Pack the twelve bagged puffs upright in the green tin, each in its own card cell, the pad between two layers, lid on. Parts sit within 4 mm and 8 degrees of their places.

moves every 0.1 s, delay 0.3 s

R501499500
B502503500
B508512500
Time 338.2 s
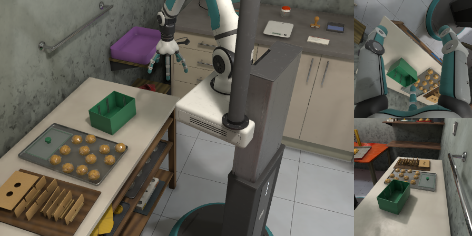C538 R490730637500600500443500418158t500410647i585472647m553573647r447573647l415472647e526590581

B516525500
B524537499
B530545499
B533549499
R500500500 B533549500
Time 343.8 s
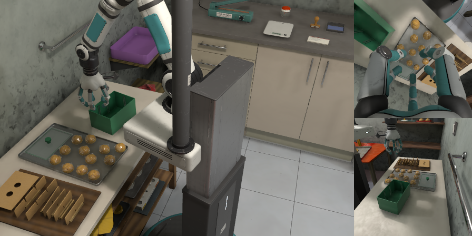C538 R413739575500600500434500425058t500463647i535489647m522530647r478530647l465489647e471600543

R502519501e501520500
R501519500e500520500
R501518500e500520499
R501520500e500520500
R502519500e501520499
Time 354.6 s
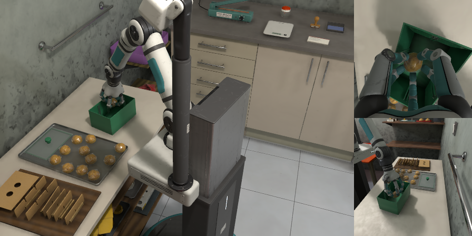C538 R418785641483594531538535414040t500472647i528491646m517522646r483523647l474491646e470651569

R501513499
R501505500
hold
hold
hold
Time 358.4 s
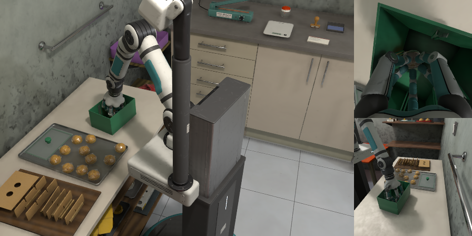C538 R417796641484594530537534413023t500480645i520494645m512516645r489515645l482494645e466656573

hold
R501499501501500500500
R501499500
hold
hold
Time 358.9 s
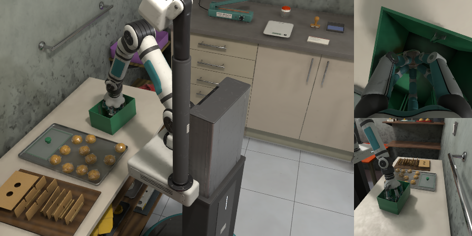C538 R418796642486593535538538416020t500481645i518494645m511515645r490513645l483494645e466656573

R502500502503500498500t500501500l501501500
R502500504506499497500
R502500505507499497500t500498502i502499502m502502502r498504502l496499502
R502500505508500497500
R503500507509500496500t500498501i501500501l496499502
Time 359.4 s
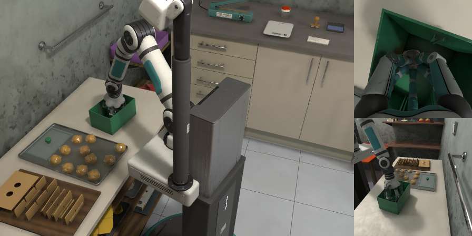C538 R418796642487592537539539417019t500482645i518494645m511515645r490513645l484495645e465656573

R503500508510500495500
R503500508509500496500
R502500506507500497500
R502500503504500498500l500500499
hold
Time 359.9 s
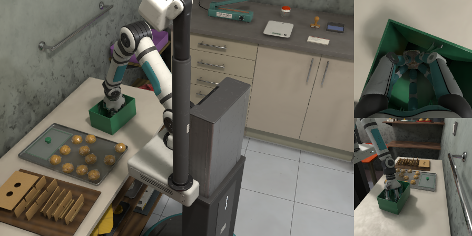C538 R420797647494585552543549425025t500480647i520494646m512516647r488517647l480494647e462658572

R501495498499500501500
R500489496496500502500
R499484495494499503500l500500501
R499481494493498504500
R499482493494499504500
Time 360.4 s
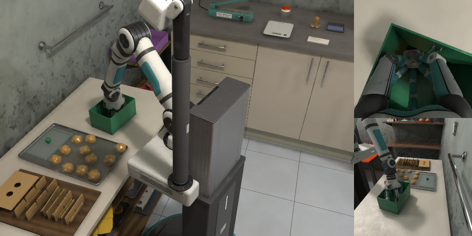C538 R420795647494585553544550425025t500480647i520494646m512516647r488517647l480494646e462657571

R499483494494499503500
R500485495494499503500
R500485495495499503500
R499486495495499503500
R499486495494499503500
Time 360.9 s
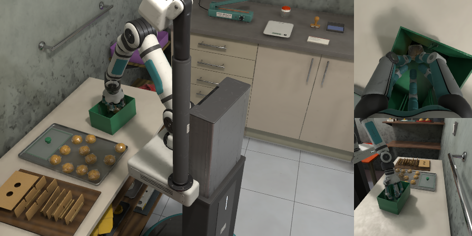C538 R419786643488589543542544421025t500480647i520494646m512516647r488517647l480494647e468651568

R499484494494499503500
R499483494494499503500
R500484494494499503500
R500486495495498503500
R499491497497499502500
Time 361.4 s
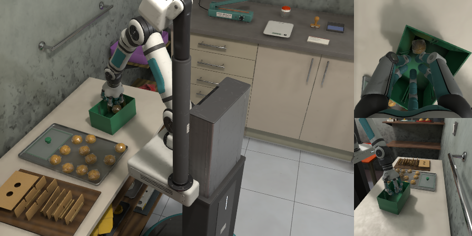C538 R418778640482592534541538417025t500480647i520494646m512516647r488517647l480494647e473647564

R500496498
hold
R501499500
R501499500t500499500i501500500m500501500r499501500l499500500
R500496498499501500500t500495500i504499500m502504500r497503500l496499500
R499492495497503500500t500492500i507497500m504507500r495506500l493498500
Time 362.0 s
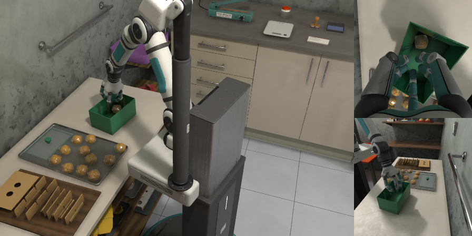C538 R417774639479593529541536416025t500479647i520494646m512516647r488517647l480494647e475645563

R494490485495506499500t500490500i510497500m506509500r494508500l490497500
R488492472492509498500t500489500i511496500m507509500r493509500l489496500
R482495462491511497500t500491500i509497500m506508500r494508500l491497500
R480497457491512497500l494498500
R479499454491513497500
R480500453490513496500
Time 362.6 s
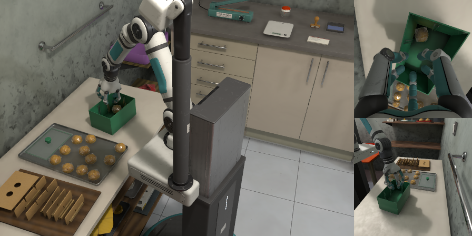C538 R414771632482596524534529411046t500468647i529491646m518525647r482525647l471491647e475644560

R480504455490513496500
R480508457491514496500
R483516461493515496500
R486524467494515497500
R490531475495515498500
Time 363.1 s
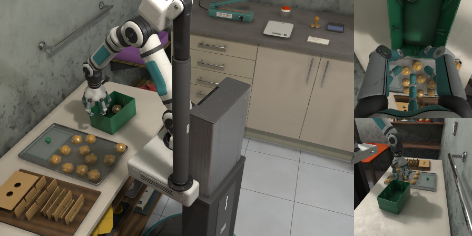C538 R401772606494599509510509401058t500463647i535489646m522530647r478530647l465489647e466645553

R493535483496514499500
R497530492498510500500
R500520497499506500500
R501509500
R501502500500501500500
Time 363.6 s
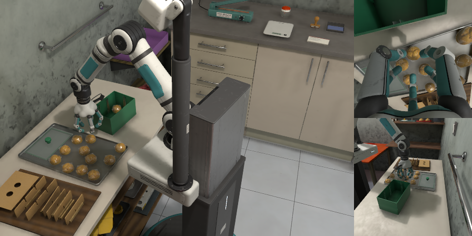C538 R395788591500600500484500401058t500463647i535489646m522530647r478530647l465489647e455652555

hold
hold
hold
R502503501t500503500i498501500m498498500r502498500l503501500
R502508501500500501500t500502499m498497499r502498499l504501499
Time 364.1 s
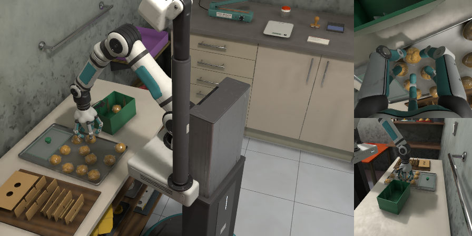C538 R395792591500600500480500402058t500463647i535489646m522530647r478530647l465489647e454654555

R502513501t500503499i496501499m497495498r503496498l506502498
R502515501t500501500i498500500m499499500r501499500l501500500
R502514501t500502500i497501499m499498500r502498500l503501499
R501510500t500499501i501500501m501501501r499501501l498499501
R501504500t500501500i499501500m499499500r500499500l501500500
R501500500t500500501i501500501m501501501r499501501l498499501
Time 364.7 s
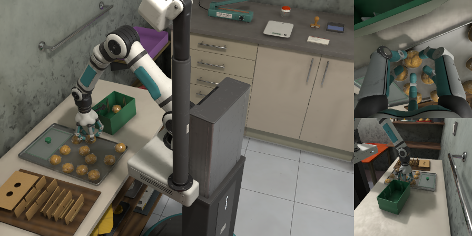C538 R395798591500600500480500402051t500466646i532489646m519527646r480527646l469490646e451657557

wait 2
Rt500502500i498500500m499499500r501499500l501501500
Rt500506500i495501500m497496500r503495500l505502500
hold
Rt500506500i495502500m497496500r503495500l505501500
Rt500501500i498501500m497495500r501499500l505502500
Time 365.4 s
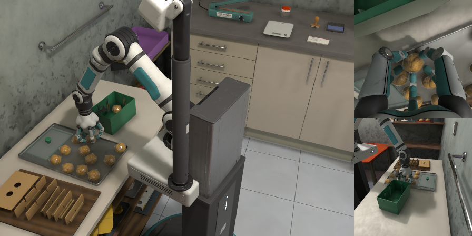C538 R395800591500600500480500402050t500467647i531490647m520527647r480527647l469490647e450658558

Rt500504498i496501498m497496498r503496498l504501498
Ri495501498
hold
Ri496501498r503496498
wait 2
R501493500
R501485500
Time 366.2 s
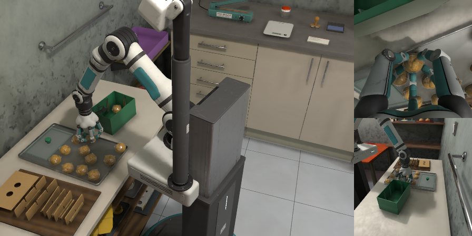C538 R395800591500600500480500402042t500472647i528491646m517523647r483524647l473491646e450658558

R501475500
R502470500
R501474500
R501481501
R502479503
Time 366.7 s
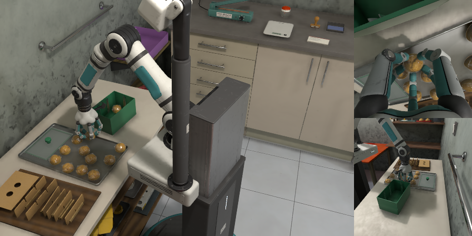C538 R395791591500600500480500402041t500472647i528491646m517523647r483524647l473491646e455653555

R504472506500501499500
R510465514500501497500
R516462524500501496500
R522468534500501494500
R526478540501501493500
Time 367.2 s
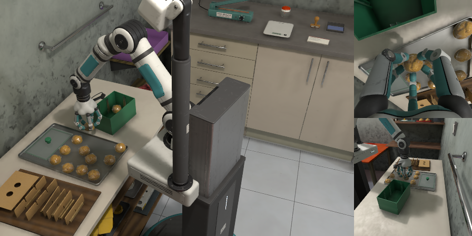C538 R397777594502600500479501402041t500472647i528491646m517523646r483524647l473491646e461648553

R527488543501501492500
R528493544501501492500
R529497545501501492500
R529499545502501492500
R527501543502501492500
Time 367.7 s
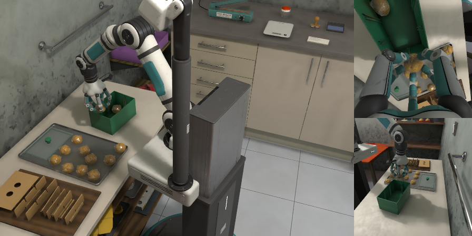C538 R411766615514599501477504403041t500472646i528491646m517523646r483523647l473491646e466647559

R524504538502501492500
R517507526501500494500
R509509513501500496500
R503506504
R501502500
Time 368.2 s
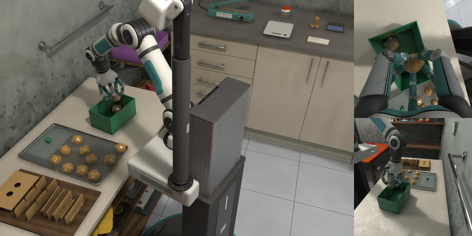C538 R424768635527596502477509403041t500473646i528491646m517523646r483523647l473491646e465654569

hold
hold
hold
R501505499
R501512499
R501522500
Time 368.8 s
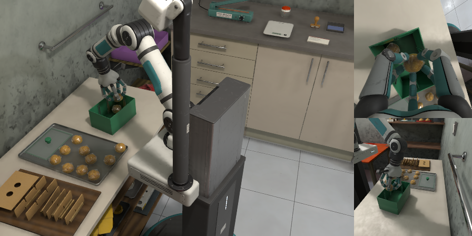C538 R425770637529596503477510403041t500473646i528491646m517523646r483523647l473491646e464655570

R501531500
R501537500
R501538499
R501535499501500500500r502496499l504502499
R501530500
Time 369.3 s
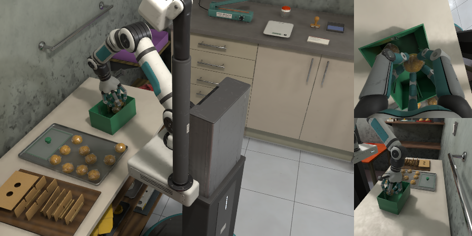C538 R425781637529596503477510403041t500473646i528491646m517523646r483523647l473491646e462659573

R501521500500500500500
R501513500
R501505500
hold
hold
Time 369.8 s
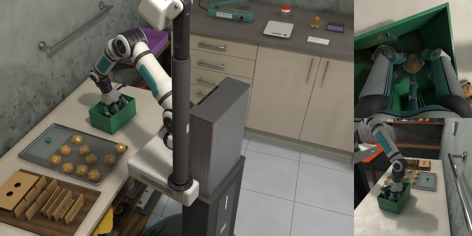C538 R425797637530596503477510403041t500473646i528491646m517523646r483523647l473491647e457668578

Rt500502500i497501500m499498499r502497499l503501499
Rt500501500i499500500m500499500r501499500l501500500
Rt500499500i500500499m500501500r500501500l499500500
Ri501500500m500501500r499501500
Rt500499500i501500500m501501500l499500500
Rt500499500i501499500m501501500r499501500l499500500
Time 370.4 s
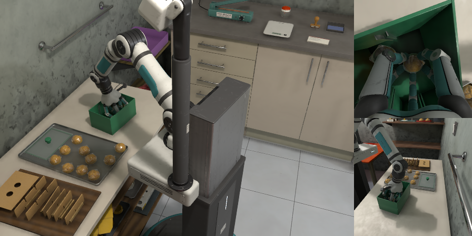C538 R425798637529596503477510403042t500472647i528490647m517523647r482524647l472491647e457669579

Rt500498500i502499500m502502500r499502500l498499500
R500500499t500497500m501501500
Ri501500500
hold
R501498500r500500499
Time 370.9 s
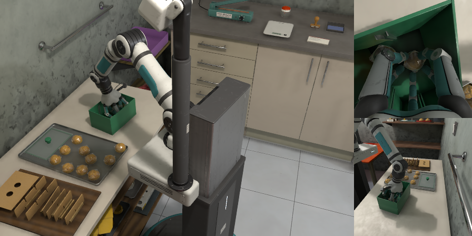C538 R425798637529596503477510403046t500470647i530490646m518525647r481526647l470490647e457669579

R501496500
R501494500500500501500
R501493500
R501493500500500501500
hold
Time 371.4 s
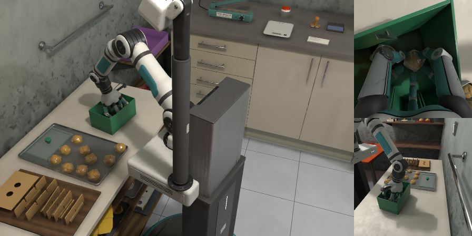C538 R425797637529596503477510403048t500468647i531490646m519525647r481526646l470490647e457668579

hold
hold
Rt500504500i497501500m498497500r502498500l504501500
R501499499t500508500i494502500m496494500r504495500l507502500
Rt500510500i491503500m494492500r506492500l510503500
Rt500506500i489504500m493491500r506491500l511504500
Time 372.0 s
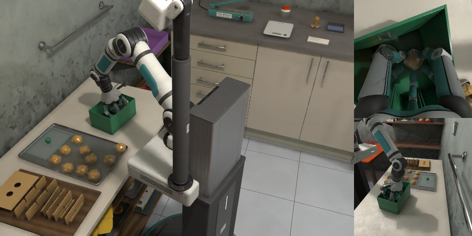C538 R425796637528596503477510403048t500468647i531490646m519525647r481526646l470490647e458667578

Rt500506500i495502500m496495500r503496500l506502500
Rt500505500i495502500m497496500r503496500l505502500
Rt500503499i497501499m498497498r502497499l504501498
Rt500504498i494502498m496495497r504495498l507502497
Rt500501500i498501500m500499500r501498500l500500499
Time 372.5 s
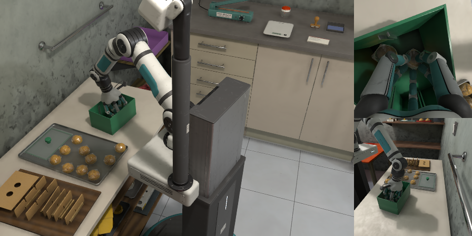C538 R425796636528596503477510403027t500478647i520493647m512516647r487518647l481494647e458667578

Rm501501501l499500501
Rl498500501
hold
R501499500501500500500
R502499501502500498500
R504500503505500495500
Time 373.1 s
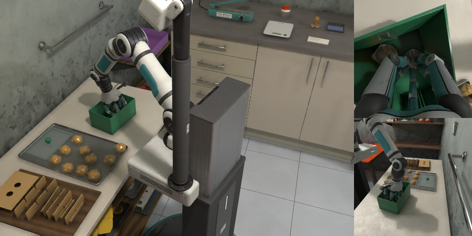C538 R425795636528596503477510403019t500483647i517495647m510514646r489514647l483495647e458667578

R506501505509501491500
R508502506511501490500
R509502507512501490500
R508501506511501491500
R506501504508500493500
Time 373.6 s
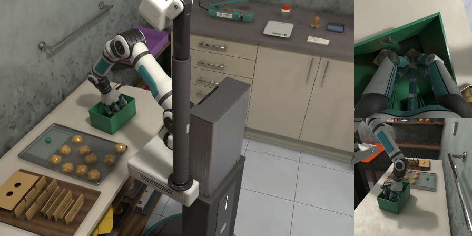C538 R427796638537592511477521405019t500482647i517495647m511514646r489514647l483495647e456668577

R504500503505500496500
hold
hold
hold
R500492500498500502500t500497500i503499500m502503500r499502500l497499500
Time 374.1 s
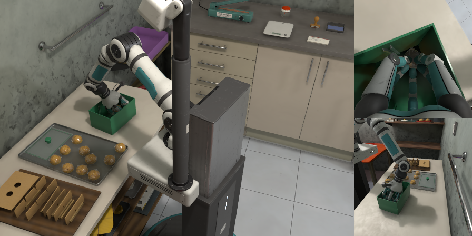C538 R430796641549584524480537409020t500482647i517495647m511514646r489514647l483495647e452671576

R498483501497500505500t500493500i506498500m504506500r496505500l494498500
R496470501495500508500t500490500i509497500m505508500r495508500l491497500
R495460501493500511500t500489500i511496500m506509500r493509500l489496500
R495457502493501512500t500489500i512496500m507509500r493510500l489496500
R495461502494501511500t500490500i511497500m506509500r494509500l490496500
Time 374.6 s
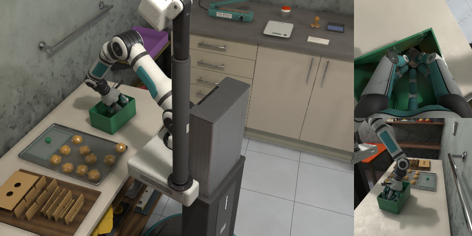C538 R429792641544587521478534408028t500478647i520494647m513517646r487517646l480494646e453669576

R497473501495501507500t500494500i507498500
R497483498497502504500l496499500
R491490489499504504500
R483492479500506505500
R475494469500508506500
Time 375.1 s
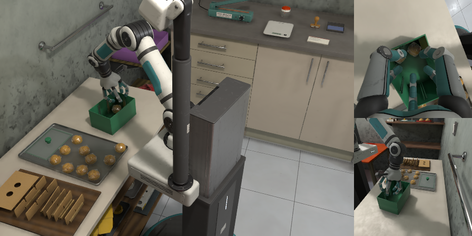C538 R426773642528595511472519406057t500463647i535489647m521530646r479530646l466489646e464656571

R469497462500510507500
R466499459499510508500
R466499458499510508500
R466500458498510508500
R466500459498510507500
